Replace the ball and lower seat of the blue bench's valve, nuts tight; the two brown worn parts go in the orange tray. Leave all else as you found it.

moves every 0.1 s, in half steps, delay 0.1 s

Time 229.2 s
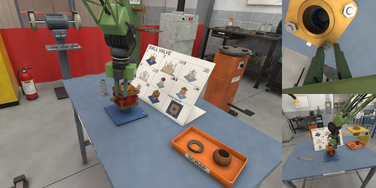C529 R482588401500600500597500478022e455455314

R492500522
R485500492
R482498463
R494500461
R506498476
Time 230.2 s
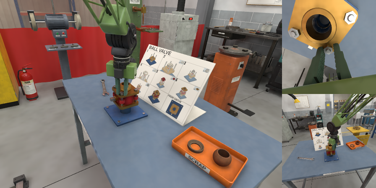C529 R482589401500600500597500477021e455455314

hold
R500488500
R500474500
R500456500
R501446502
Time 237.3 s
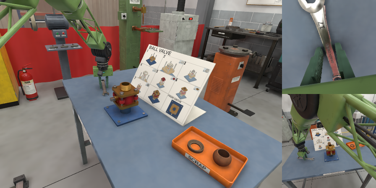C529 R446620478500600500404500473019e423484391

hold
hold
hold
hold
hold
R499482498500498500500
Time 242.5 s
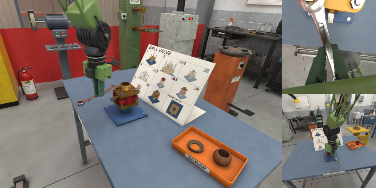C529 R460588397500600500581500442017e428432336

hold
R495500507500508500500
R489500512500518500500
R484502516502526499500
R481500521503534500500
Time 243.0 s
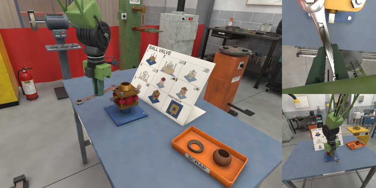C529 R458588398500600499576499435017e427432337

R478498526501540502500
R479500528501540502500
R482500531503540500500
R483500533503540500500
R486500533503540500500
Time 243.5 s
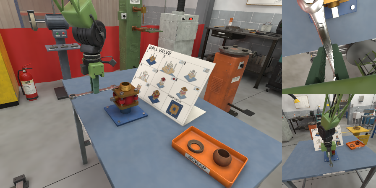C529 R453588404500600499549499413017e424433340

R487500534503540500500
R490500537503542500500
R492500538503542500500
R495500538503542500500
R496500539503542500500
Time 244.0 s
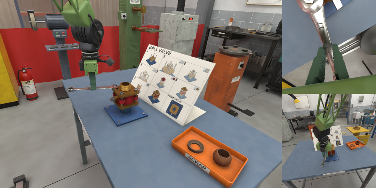C529 R450588411500600499517499401017e422436345

R499502540504542499500
R502500540504542499500
R505500540504542499500
R509500542504544499500
R512500542504544499500
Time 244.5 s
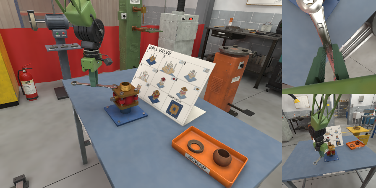C529 R449588419500600498482498402017e422439349

R514500538504542499500
R516500538504542499500
R519502539503544497500
R523502540503546497500
R525502536505544496500
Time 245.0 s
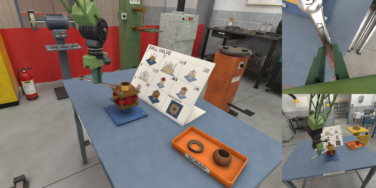C529 R452588427499600498448498414017e424442353

R528502537505544496500
R531500534505544496500
R535500533505546496500
R536500530505546496500
R539500528505546496500
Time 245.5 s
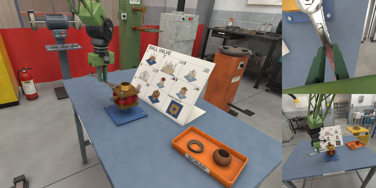C529 R456588433498600498422498438018e427446357

R540500526505544496500
R536502522503538495500
R533500517503528495500
R524500514503518495500
hold
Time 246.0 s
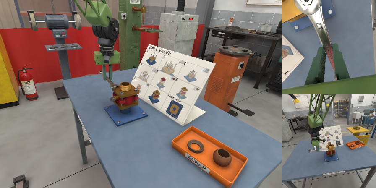C529 R461588437498600499408498460018e430448358

R518500509
hold
R520500509503510495500
R525500511503516495500
R529500513503522495500
R527502511502520496500
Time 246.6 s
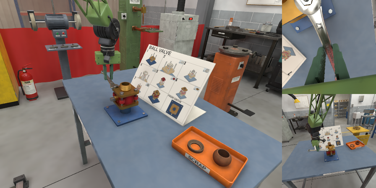C529 R462588437498600499406498465018e430449358

hold
hold
hold
R526500509503516495500
R533500511503524495500
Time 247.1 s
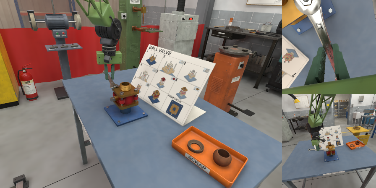C529 R463588438498600498405497469018e431449359

R530500508503520495500
hold
R521500506
hold
R524500506503510495500
R528500508503516495500
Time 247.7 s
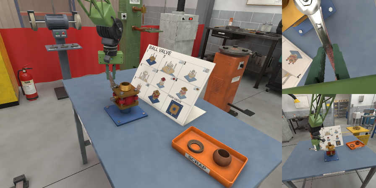C529 R465588438498600499403497476018e432449359

R532500507503522495500
R529500507
R525500505502512493500
hold
hold
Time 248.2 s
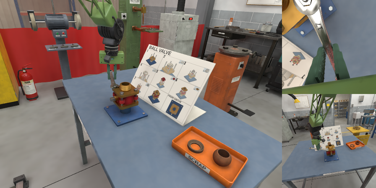C529 R466588439498600499402498483018e432450359

R528500505502516496500
R534500506502522496500
R534500506502520493500
hold
hold
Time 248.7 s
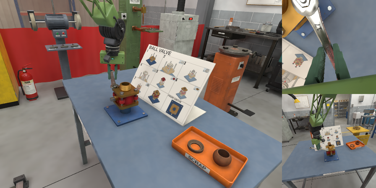C529 R467588439497600499401497489019e433450359

R521500506502498493500
R511502504502486493500
R504502502502482493500
R499500498502482496500
R499500496500488497500
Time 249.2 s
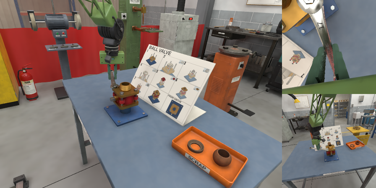C529 R466588439499600500403499477017e432449359

hold
hold
hold
R500498503
R496498508
R492498515
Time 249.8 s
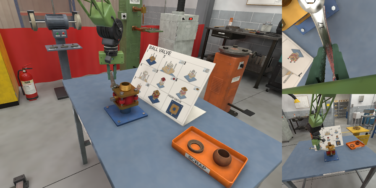C529 R466588439500600500403500475017e431449359

R490496519502498499500
R490496519
R490494516
R495482509
R500464503500498500500
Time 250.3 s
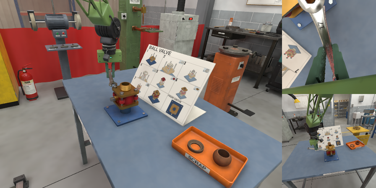C529 R463587444500600500403500474017e429450360

R507452496500488500500
R515450490500472500500
R525456479498452501500
R534464475500436500500
R538478474500428500500
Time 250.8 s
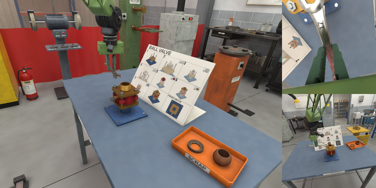C529 R467575441500600500414500449017e430445354

R539488472500426500500
R539496472498426501500
R540498469500424500500
R541498471500424500500
R539500472499424498500
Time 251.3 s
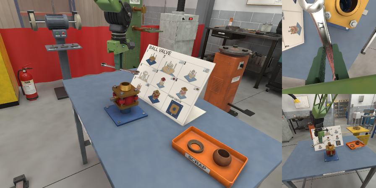C529 R478573434500600500467500406017e436443349

R541500474499424498500
R539500472500424500500
R541498471500424500500
R541498471500424500500
R539498472500424500500
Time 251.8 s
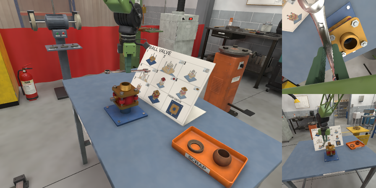C529 R489573426500600500536500407017e442443345

R539500472500424500500
R538500471500424500500
R540500469499424498500
R541498471499424498500
R539498472500424500500
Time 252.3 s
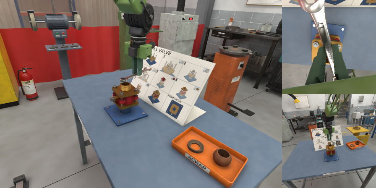C529 R499573419500600500588500453017e447442341

R539500472500424500500
R539500472500424500500
R539500472500424500500
R541498471500424500500
R539498472500424500500
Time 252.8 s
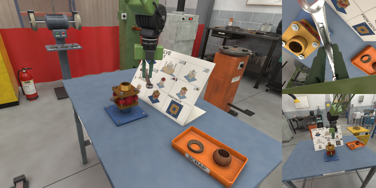C529 R510573412500600500598500522017e453443337

R541502471500424500500
R541504471500424500500
R539512472500424500500
R538520474502428499500
R530532480502444499500
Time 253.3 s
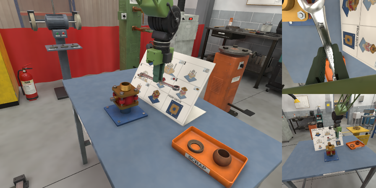C529 R521575404500600500560500580017e460444334

R520536486499464498500
R509542495499482498500
R500540497
R499532498
R498522501
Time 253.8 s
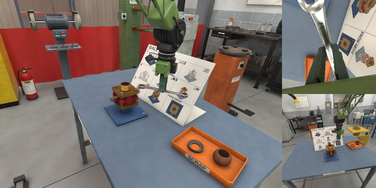C529 R525585402501600500540500592017e464449337

R500510500
hold
hold
hold
hold
R496500501
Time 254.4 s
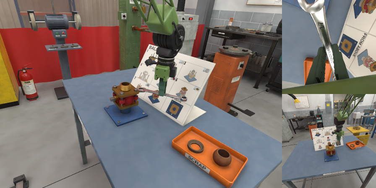C529 R525587402501600500540500592017e465449337

R491500502
R490500501
R493500501
R492500499
R490500498
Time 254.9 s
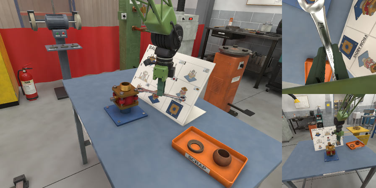C529 R523588402501600500540500592017e464449337

R487500500
R488500502
R488502502
R490502503501500502500
R490502503
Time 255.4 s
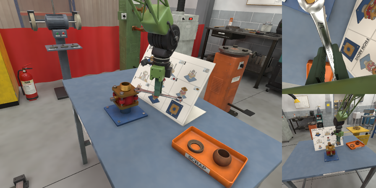C529 R520588402500600500539500592017e462448337

R491500502
R493500501
hold
hold
hold
R496500495500508500500
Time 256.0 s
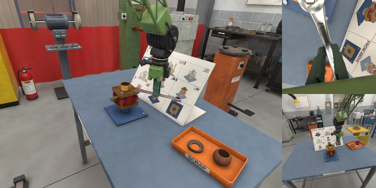C529 R519588402500600500540500592017e462448337

R494500490500516500500
R489498483500526500500
R484498474498536501500
R480498473498540501500
R478498474498540501500
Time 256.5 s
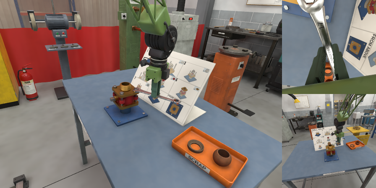C529 R517588398501600501558499581017e460445335

R476498478498538501500
R474498478500540503500
R472498479500540503500
R471498480500540503500
R467498483500540503500
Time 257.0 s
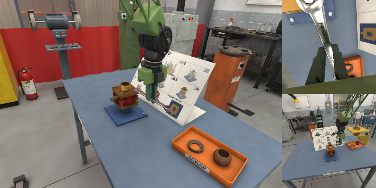C529 R511588392501600500582499557017e457441332

R467498486500540503500
R473498489500532503500
R478498492500524503500
hold
hold
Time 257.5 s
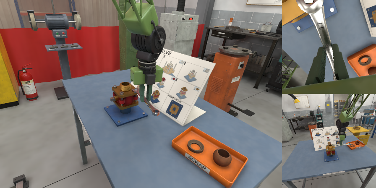C529 R506588389501600500594499535017e454439331

R493498501500504503500
hold
hold
R500498503500494503500
R507498505500486503500
R507498505501488502500
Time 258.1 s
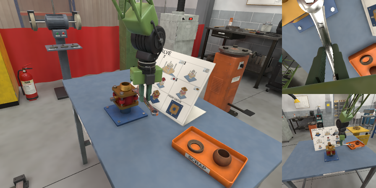C529 R506588389500600499593500538017e455440331

hold
hold
R502498499
R506498492
R510496487
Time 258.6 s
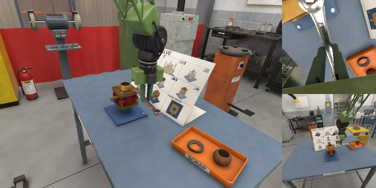C529 R507588389500600500592500539017e456440330

R513496484
R513496484
R514498486500498500500
R513498494500492500500
R517498504500484500500
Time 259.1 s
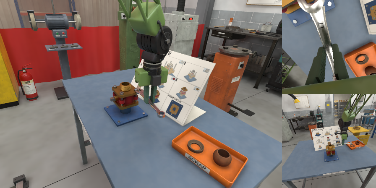C529 R511588386500600500591500542017e457439328

R523500512500476500500
R527500517500470500500
R528500521500466500500
R526500522500466500500
R526500525500466500500
